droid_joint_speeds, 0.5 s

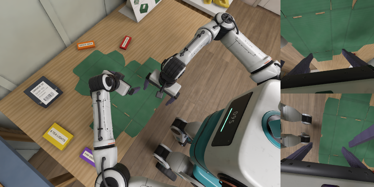R joints 96 18 -91 104 94 -89 -6, 401 -20 102, 4 0 -100, 100 3 4, 128. L joints 80 27 -77 72 105 -71 133, 565 16 106, 1 -59 -81, 100 3 0, 128. Torso joints 286. Base. Camera 354 276 743, 17 -36 -92, -79 -60 9

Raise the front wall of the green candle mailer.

[-0.08, 0.13, -0.21, 0.31, -0.38, 0.20, 0.21, 0.06, -0.09, 0.00, -0.02, -0.02, -0.04, 0.07, -0.05, 0.51, 0.000, 0.000, 0.000, 0.000]
